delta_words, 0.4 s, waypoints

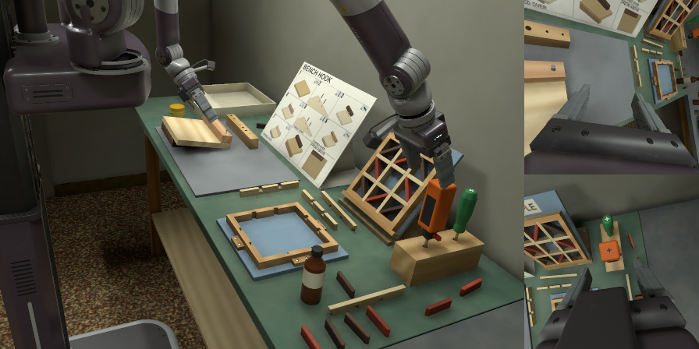R 348 376 797, 45 87 20, 41 -1 -91, 78. L -122 487 1323, 61 72 -33, 5 -45 -89, 75. Base. Camera 637, 3 45 89, 100 -6 0

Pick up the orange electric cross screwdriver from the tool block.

R right 51 down 91 away 24 cw 1 close 3 L right 0 tipaway 0 B500500500
